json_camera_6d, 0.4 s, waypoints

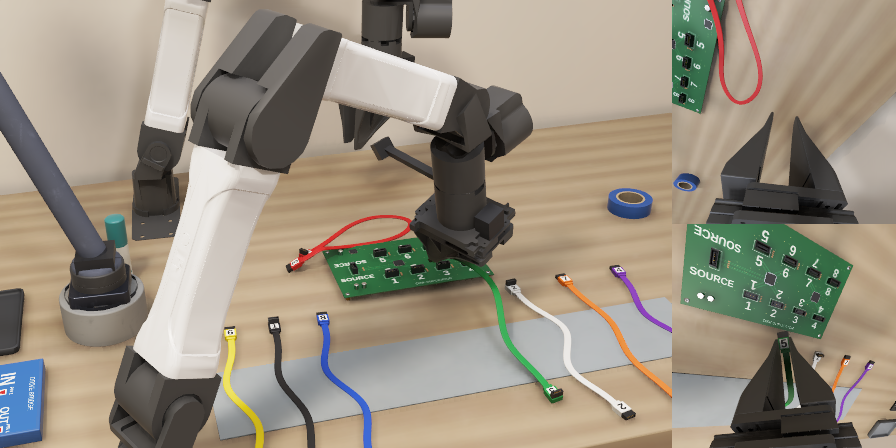R 124 33 1132, 14 70 70, 67 -59 45, 13. L 25 -123 1318, -1 88 47, -51 -41 76, 26. Camera 630, -2 -88 -48
{"right": {"position": [0.124, 0.033, 1.132], "rotation": [-0.732, -0.402, 0.550, 0.665, -0.594, 0.452], "gripper": 0.013}, "left": {"position": [0.025, -0.123, 1.318], "rotation": [-0.863, 0.230, -0.450, -0.505, -0.405, 0.762], "gripper": 0.026}}

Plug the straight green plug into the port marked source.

{"right": {"position": [0.105, 0.021, 1.135], "rotation": [-0.827, -0.056, 0.559, 0.438, -0.688, 0.579], "gripper": 0.003}, "left": {"position": [0.024, -0.123, 1.318], "rotation": [-0.864, 0.226, -0.450, -0.503, -0.407, 0.762], "gripper": 0.026}}
